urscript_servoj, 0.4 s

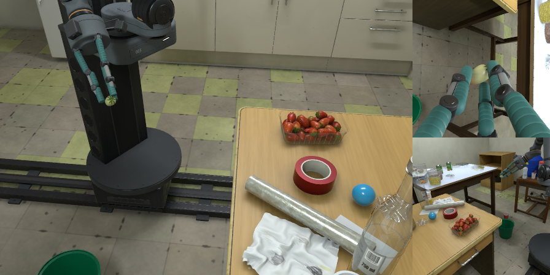R joints -3 101 10 137 -87 -61 127, 399 -321 896, 73 -30 -61, 67 14 73, 26. Torso joints 597. Base. Camera 1088 -750 1386, -51 59 -63, 76 65 0
servoj([-0.0455, 1.7614, 0.1696, 2.3838, -1.5149, -1.0680, 2.2141])
rq_move(203)
set_torso([0.597])
set_base([0.000, 0.000, 0.0000])

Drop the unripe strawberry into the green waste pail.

servoj([-0.0536, 1.7603, 0.1635, 2.3888, -1.5100, -1.0569, 2.2100])
rq_move(214)
set_base([-0.041, -0.027, -0.1105])
